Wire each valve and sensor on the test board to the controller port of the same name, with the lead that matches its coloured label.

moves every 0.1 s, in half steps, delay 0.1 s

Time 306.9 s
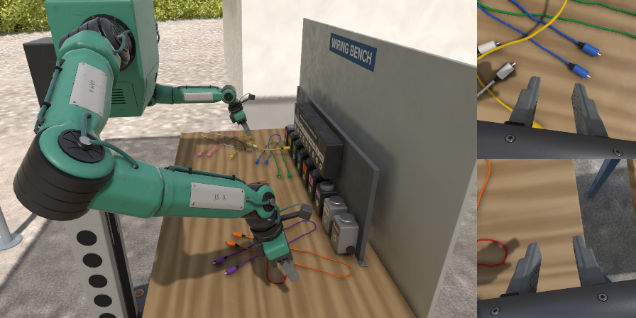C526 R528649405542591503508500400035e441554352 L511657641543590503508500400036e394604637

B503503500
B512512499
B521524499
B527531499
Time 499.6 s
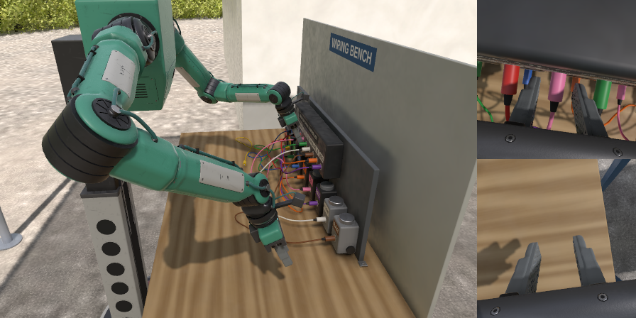C526 R527650418542591503507500400036e446547364 L560641581542591502506500400036e466603640

L482478501e499492512
L464456502500502498471
L443444512500512498500
L428448525500526500500
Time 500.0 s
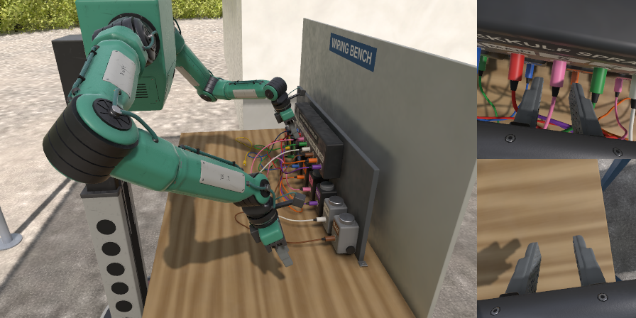C526 R527650418542591503507500400036e446547364 L555635581543590502505500400019e465601642

L427476543500544502500
L432506558500558502500
L435520566500566500500
L437522566498566500500
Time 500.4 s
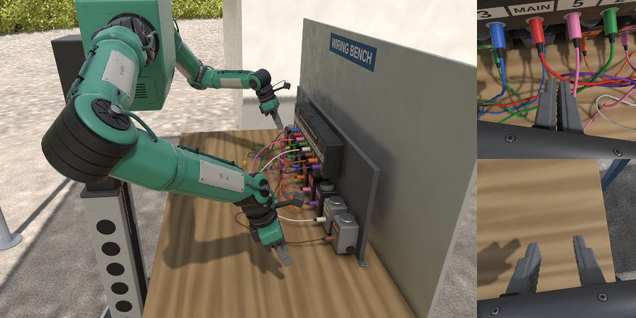C526 R526650418542591503507500400036e446547364 L540632591541591488470500405003e453592659

L438524564498566502500
L438524562500564502500
L438522562500564500500
L438524562500566500500
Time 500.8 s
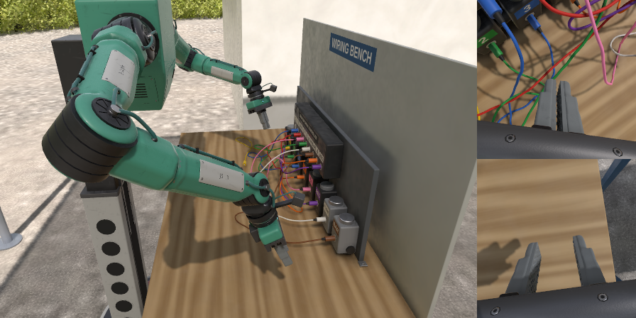C526 R527649418542591503507500400036e446547364 L527637605530591470428500430003e438574675

L438528564500566500500
L438534564500566500500
L440546560500564500500
L444562554500560500500
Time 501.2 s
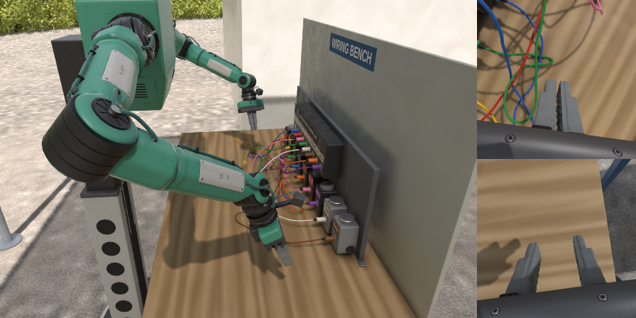C526 R527649418542591503507500400036e446547364 L514644619512591459404501472003e431561681

L455580545500548500500
L466590532500534500500
L477594518500524500500
L485590511502514500500
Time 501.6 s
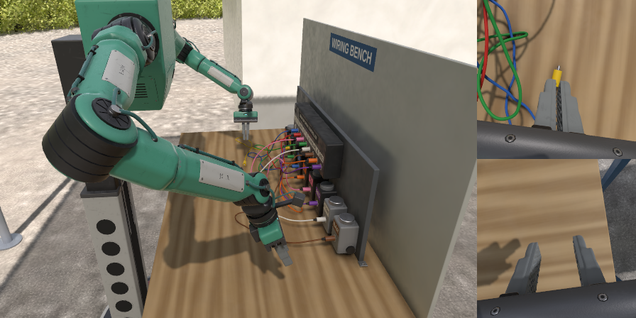C526 R527649418542591503507500400036e446547364 L505662627499590457400501504003e430565680

L492574505502506500500
L496552502
L498526502
L500506500
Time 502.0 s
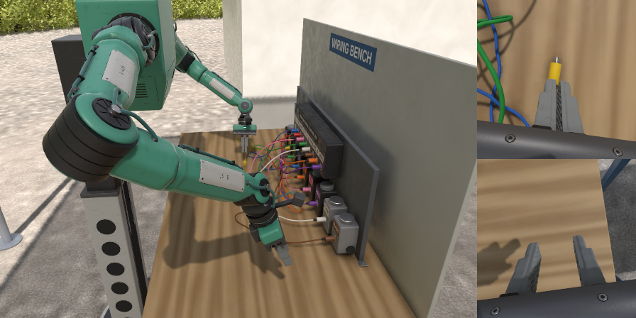C526 R527649418542591503507500400036e446547364 L504677628497590457400500508003e432575675

L500498500
hold
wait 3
L498498498
hold
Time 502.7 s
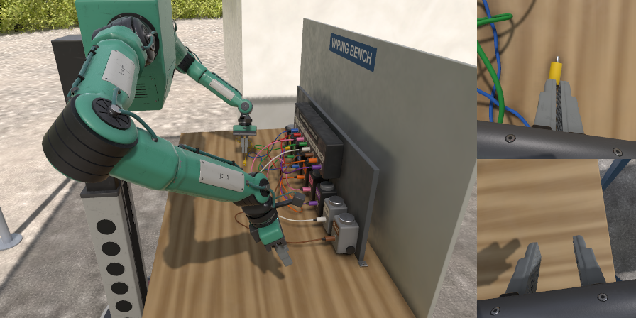C526 R527649418542591503507500400036e446547364 L504677628497591458400500508003e432576675

hold
hold
L498498500500500500533
hold
hold
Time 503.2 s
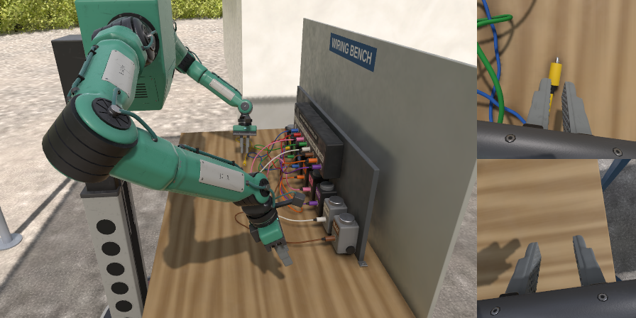C526 R527649418542591503507500400036e446547364 L504677628497591458400500508024e432576675

hold
L500510498
L501532492
L499544488
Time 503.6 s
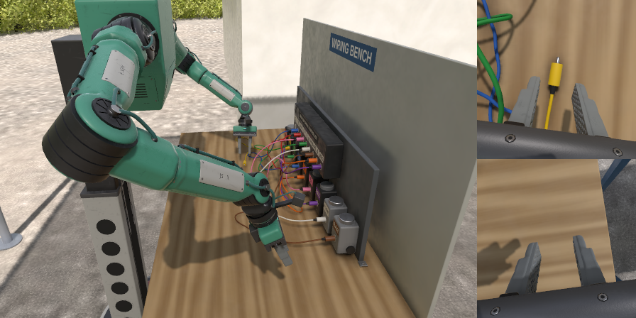C526 R527649418542591503507500400036e446547364 L505679628497591458400500508036e432576675

L499540488
L499532490
L497528490
L497520490500500500464
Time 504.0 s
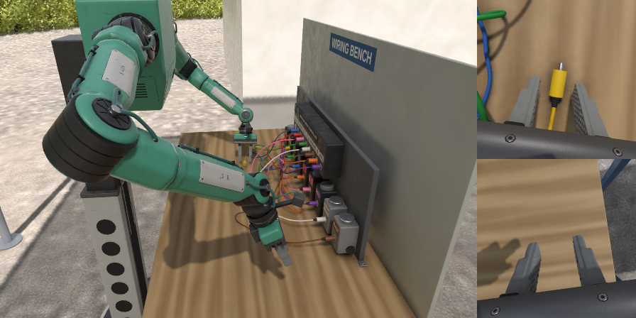C526 R527649418542591503507500400036e446547364 L505687625497591458400500508036e434583671

hold
hold
hold
L498498500
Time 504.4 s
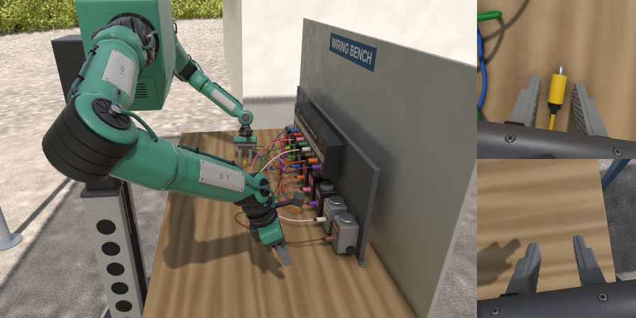C526 R527649418542591503507500400036e446547364 L505689624497591458400500508033e434585669

hold
hold
hold
L498484500e505486508
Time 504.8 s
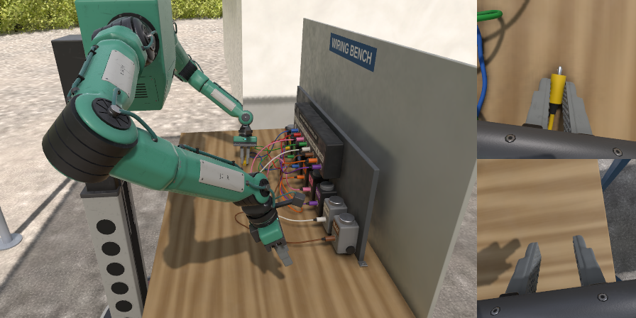C526 R527649418542591503507500400036e446547364 L505689624497591458400500508014e434584669

L498456500
L500428502500498500500
L500406500500492500500
L504396496500480500500
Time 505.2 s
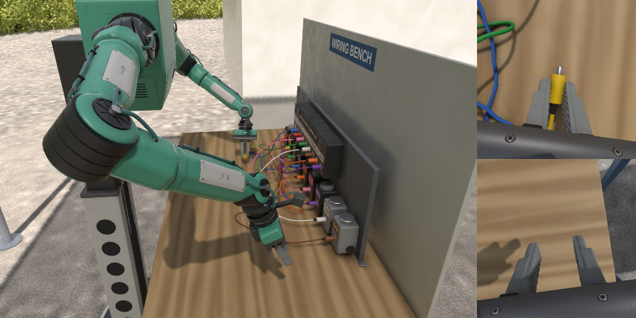C526 R527650418542591503507500400036e446547364 L505678624497591458400500507014e434578673

L511392493500464500500
L519398491498450500500
L527404492498440500500
L531416490500436500500
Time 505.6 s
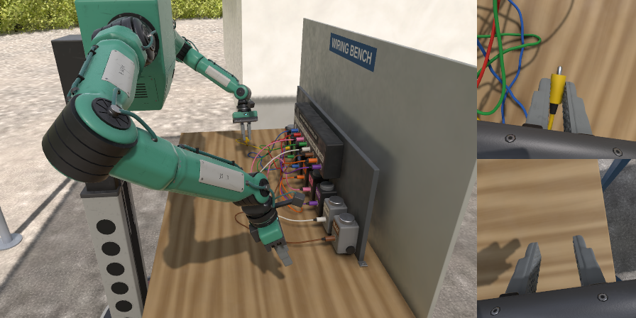C526 R527649418542591503507500400036e446547364 L508656623510591459403500477014e429564680

L535428490500434500500
L541442491498434500500
L545452491500434498500
L547464489500432498500
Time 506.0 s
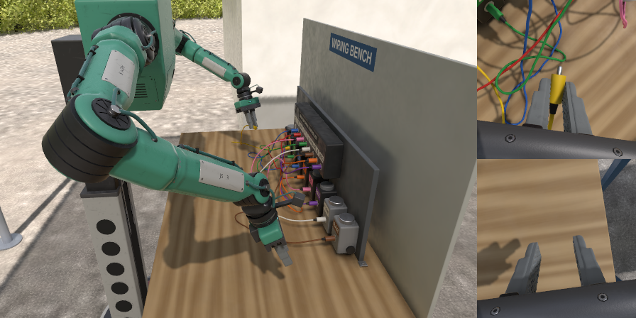C526 R527649418542591503507500400036e446547364 L516641621528591468425500434014e427556683

L549472491500432500500
L551482491500434500500
L553490491500434500500
L559496494500436498500
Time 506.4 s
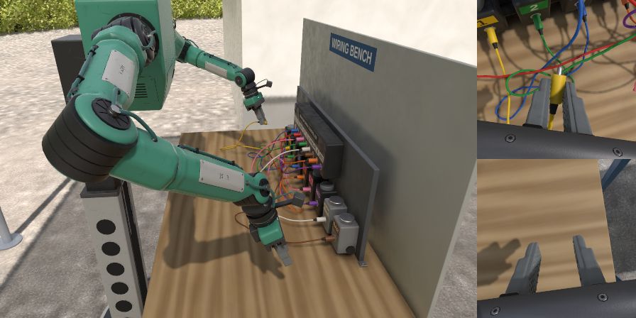C526 R527649418542591503507500400036e446547364 L528636619539591486466500406014e431564680

L562504496500444498500
L564510496500458500500
L564514500500472500500
L560516502500486500500
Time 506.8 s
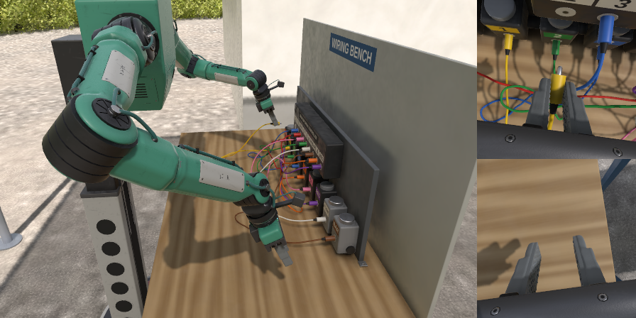C526 R527650418542591503507500400036e446547364 L542637618542591501502500400014e440581671

L552516503
L534512502500498498500
hold
hold
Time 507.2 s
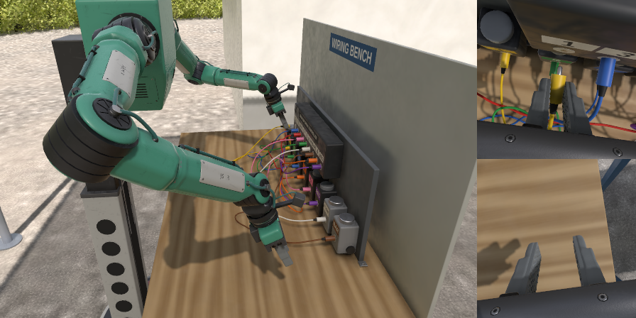C526 R527650418542591503507500400036e446547364 L552641618542591503507500400014e448587665

hold
hold
hold
L500500502
L498500502
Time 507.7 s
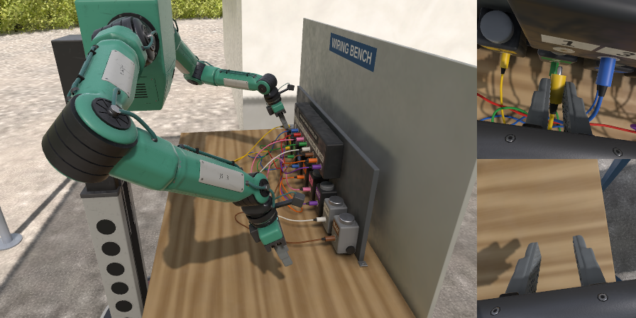C526 R527650418542591503507500400036e446547364 L552641618542591503507500400014e448587664

hold
hold
hold
L508498501500500502500
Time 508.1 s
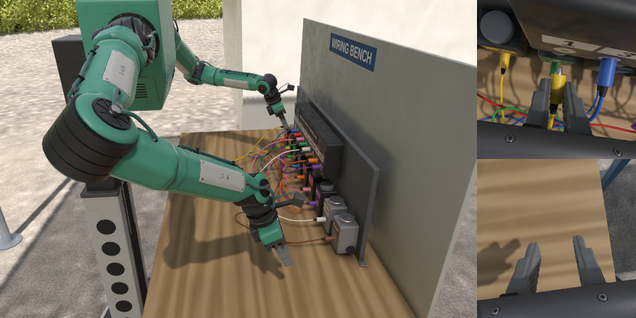C526 R527650418542591503507500400036e446547364 L552641619542591503507500400014e448587664

L518500499500502502500
L518500499
L516498501500500500500
L514498501
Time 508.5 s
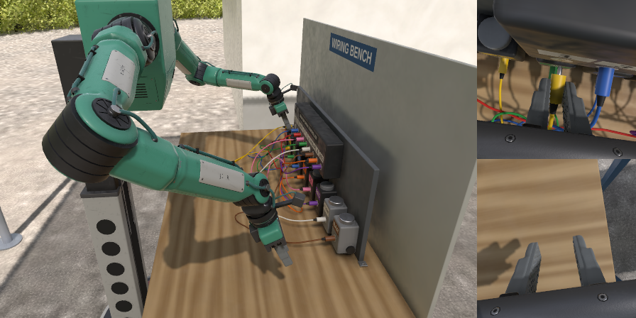C526 R527650418542591503507500400036e446547364 L555641618541591502506500400014e451588663

L516498503
L524496504
L534496504
L530496504
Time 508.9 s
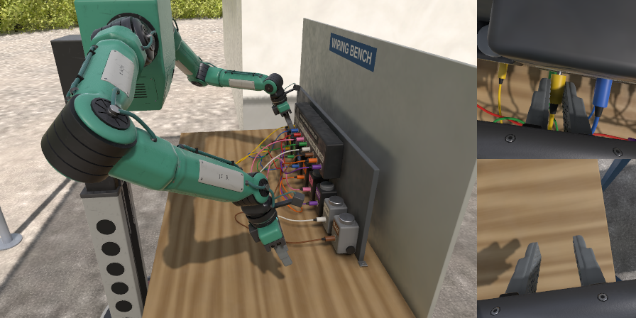C526 R526649418542591503507500400036e446547364 L558641619541591502506500400014e454589661

L526496504
L520496503
L512498503e498494506
L502498502
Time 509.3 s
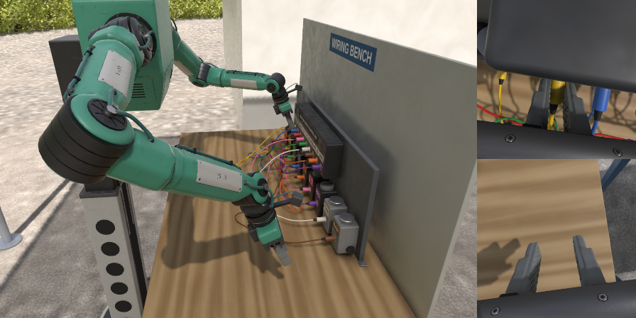C526 R526649418542591503507500400036e446547364 L558641619539592502506500400014e455589660

L494498502
L492498499
hold
hold
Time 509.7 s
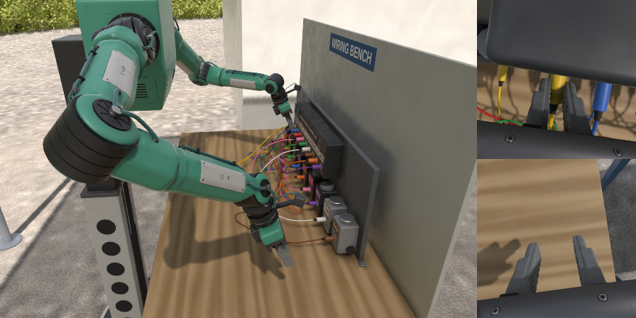C526 R527650418542591503507500400036e446547364 L558641619541591503507500400014e454588662

L494498500500500500522
hold
hold
hold
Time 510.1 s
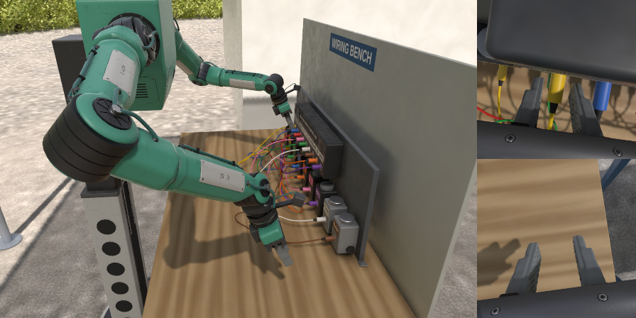C526 R527650418542591503507500400036e446547364 L558641619541591503507500400037e453588662

L490486501
L474464500
L452446503500500500524
L431436507
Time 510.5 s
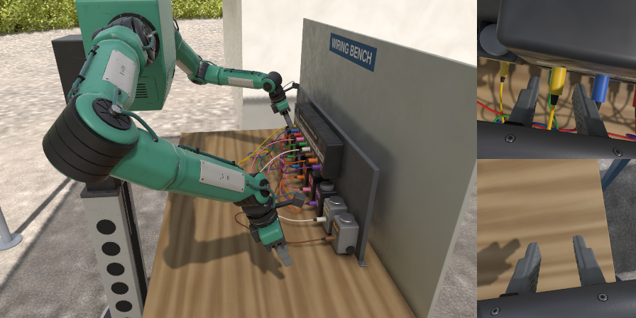C526 R527650418542591503507500400036e446547364 L555638619541591503507500400036e452586664

L416444520
L408460534
L403476544
L403484548
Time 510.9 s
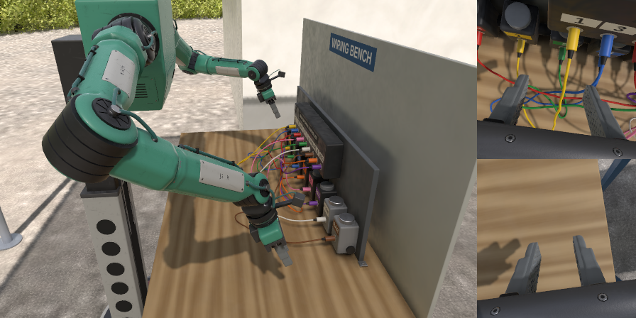C526 R526650418542591503507500400036e446547364 L538626623542591503507500400060e439575674

L403484548
L405484546
L415486540500500500500
L432488534
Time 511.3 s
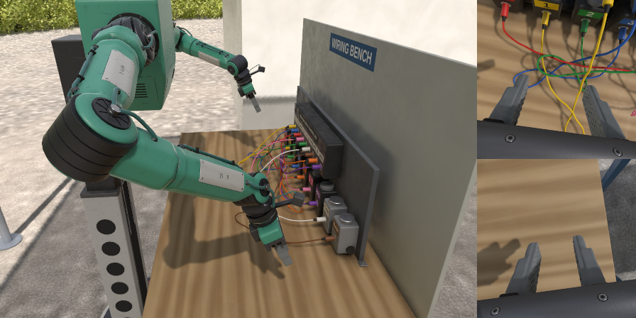C526 R527649418542591503507500400036e446547364 L518623633541591503507500400060e423548685

L455492521
L479496509
hold
L498500502
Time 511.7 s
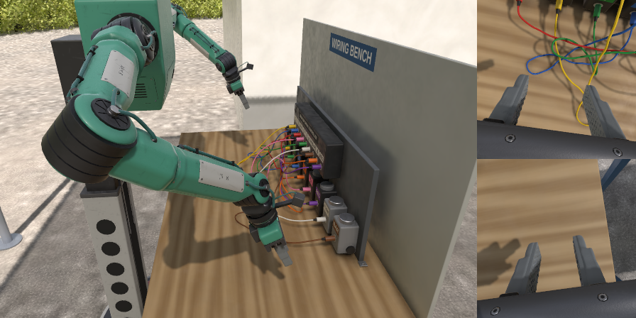C526 R527650418542591503507500400036e446547364 L508621637542591503507500400060e421527686

hold
R503498514500500500470
R515500541
R528502568
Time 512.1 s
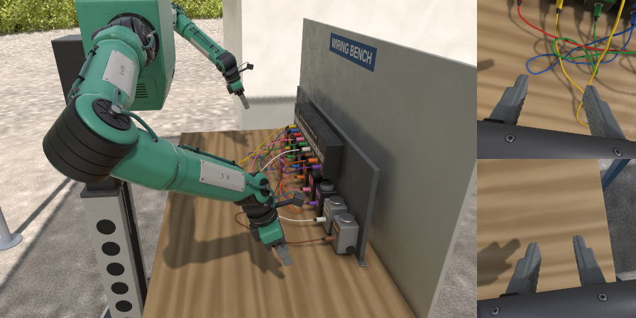C526 R527649419542591503507500400028e447548364 L508622638541591503507500400060e421527686

R534502584
R538500593
R536502595
R536502593
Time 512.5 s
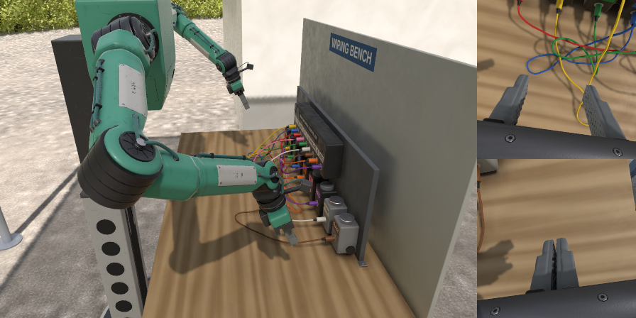C526 R534650436542591503507500400002e454564370 L508622638541591503507500400060e421527686

R536502591
R538506587e556564558
R541510583500500498500
R542518567
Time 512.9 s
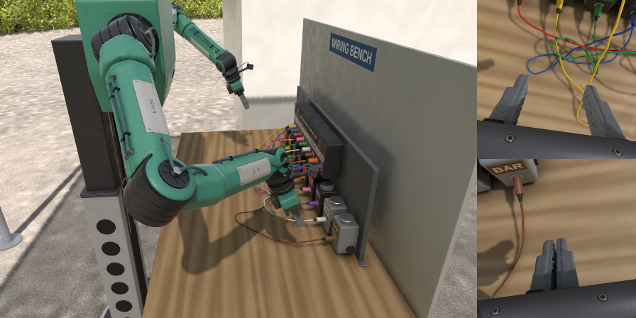C526 R543651456542591503507500400002e465580382 L508622638541591503507500400060e421527686

R539526551
R538530533
R539536521
R539540513
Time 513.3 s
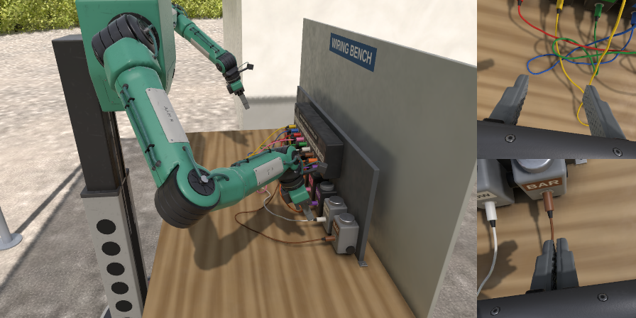C526 R552657468542591503507500400002e473589393 L508622638541591503507500400060e421527686

R538542507
R536540502
R532536500
R522526499
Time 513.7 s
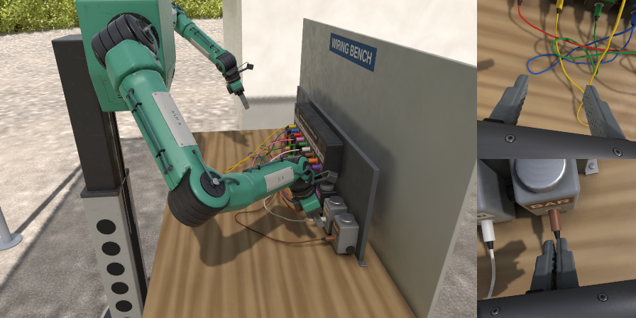C526 R561666470542591503507500400002e477594400 L508622638541591503507500400060e421526686

R508510499
hold
hold
hold
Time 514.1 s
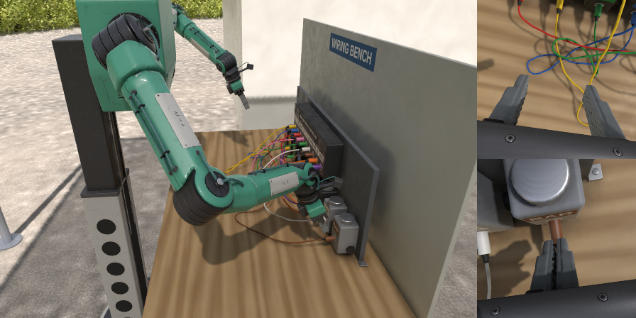C526 R564669470542591503507500400002e479595402 L508622638541591503507500400060e421526686

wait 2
R500498498
hold
R498498498
hold
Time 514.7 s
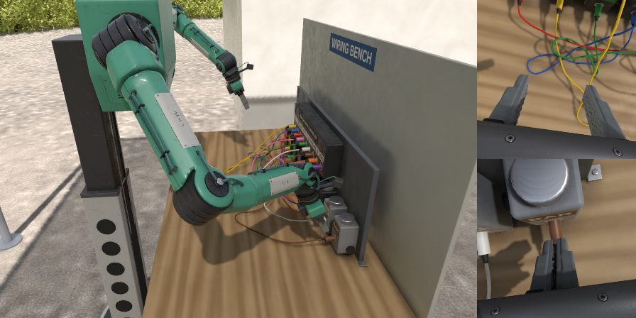C526 R564669470542591503507500400002e479595402 L508622638541591503507500400060e421526686

hold
R498500498500500500526
hold
hold
hold
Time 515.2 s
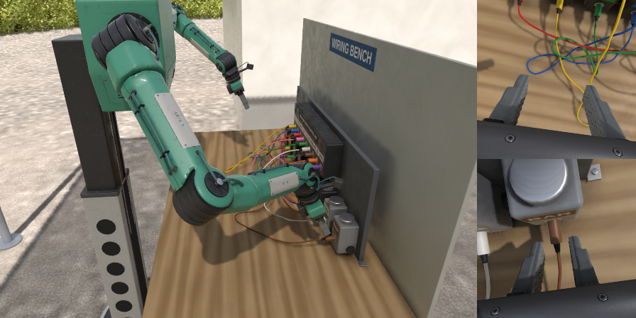C526 R564669470542591503507500400028e479595402 L508622638541591503507500400060e421526686

R500500498
R506514498e509500509
R512528501
R512530499
R510526499500498500500
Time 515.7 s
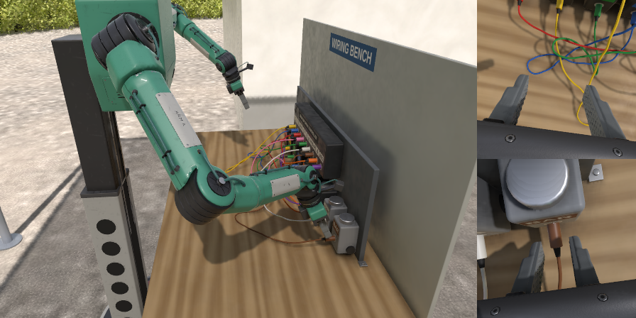C526 R566673470542591503507500400028e480596404 L508622638541591503507500400060e421526686

R508522501
R508520499
R504512498
hold
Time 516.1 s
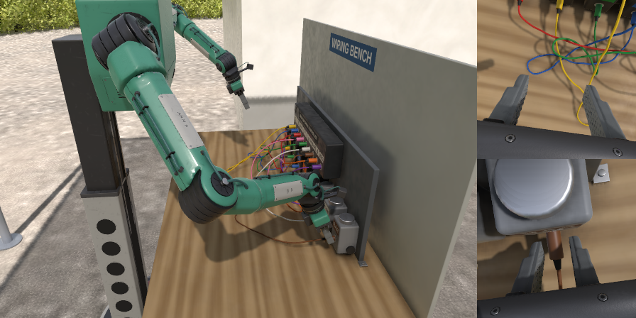C526 R568678470542591503508500400028e481597407 L508622638541591503507500400060e421526686

hold
R498498498500500500472
hold
hold
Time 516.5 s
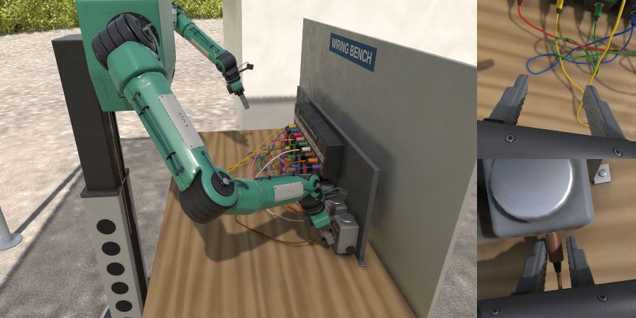C526 R568679470542591504508500400015e481598408 L508622638541591503507500400060e421526686

hold
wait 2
R506496498
R512496499500500500500
R522494499
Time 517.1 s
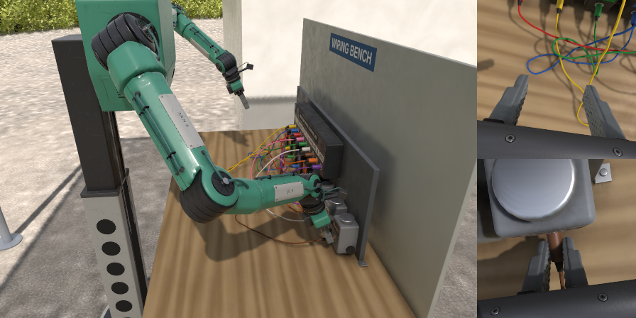C526 R568679470541591503508500400014e481598408 L507622638541591503507500400060e421526686

R530492500
R534492500
R538492498
hold
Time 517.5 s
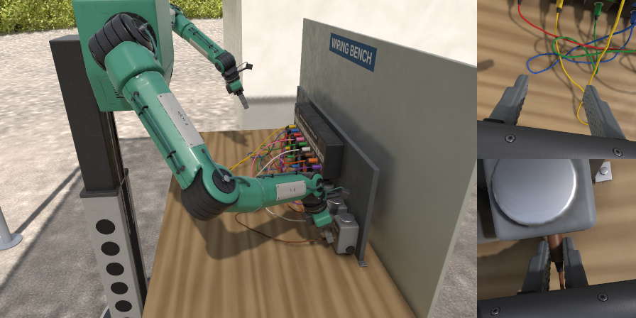C526 R568678471538592503508500400014e483597409 L507621638542591503507500400060e421527686

R536494498
R528494498
R518496497
R506498498
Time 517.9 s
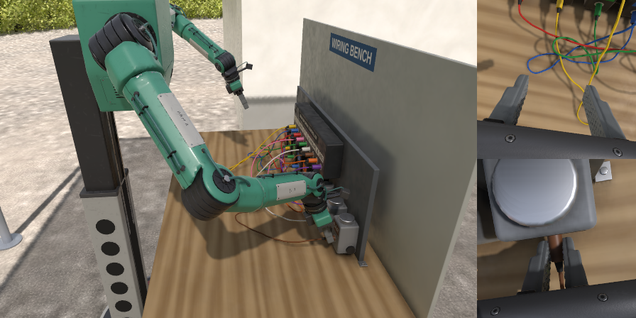C526 R568678471538592503508500400014e483597409 L507622638541591503507500400060e421527686

R498498498
R496498498
hold
hold
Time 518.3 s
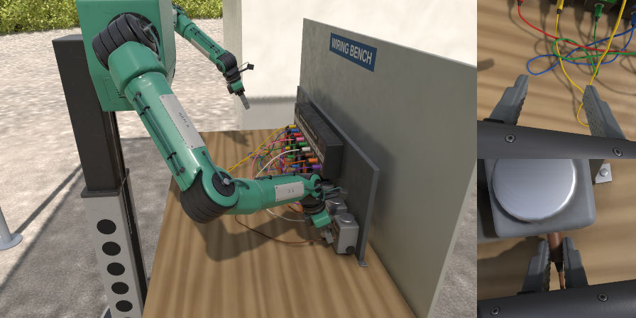C526 R568679470541591503508500400014e481598408 L508622638541591503507500400060e421527686

hold
R496498498
R494498498
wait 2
R492498497
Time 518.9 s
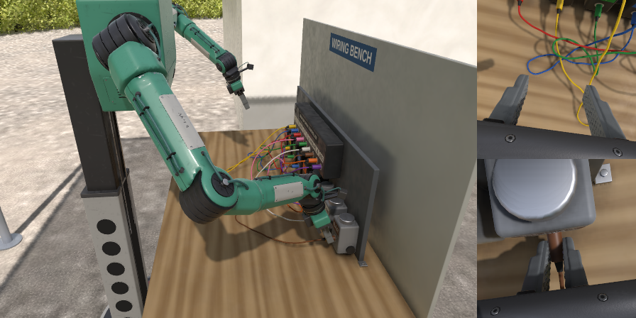C526 R568679470542591504508500400014e481598408 L508622638541591503507500400060e421526686

R490498497
hold
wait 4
R494498498500500506500
R500496498499500510500
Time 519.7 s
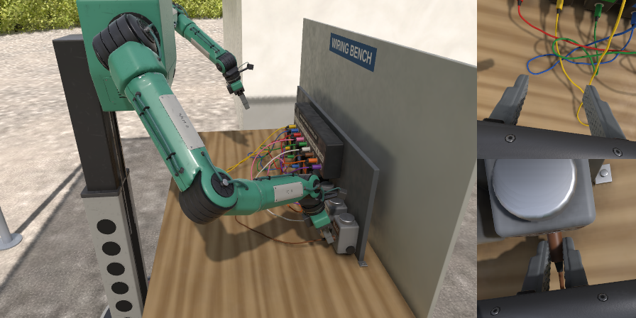C526 R568679470542591504509500400014e480598407 L508622638541591503507500400060e421526686

R510496499
R520494499
R530494500
R538492498e523494514
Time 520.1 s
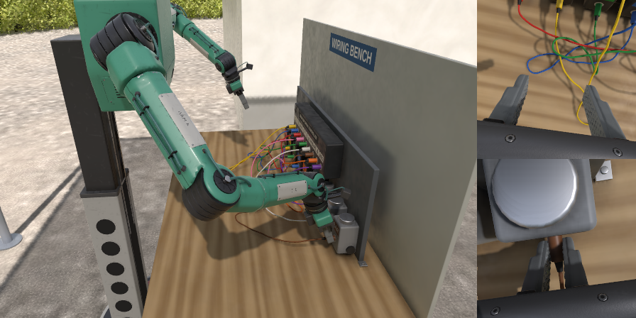C526 R568678471536593503508500400014e483597409 L507622638541591503507500400060e421526686

R538492498
hold
R528494498
R518496497
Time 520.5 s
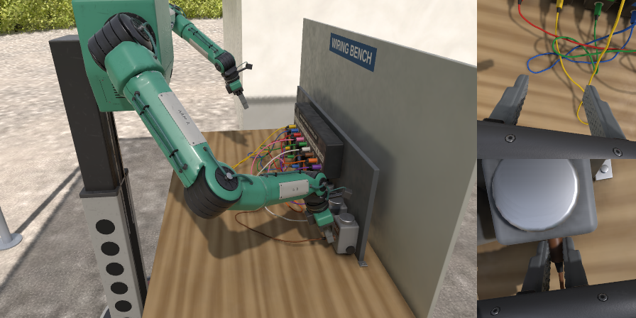C526 R568678471535594503508500400014e485597410 L507621638542591503507500400060e421527686

R506498498
R496498498
R494498498500498496500
hold
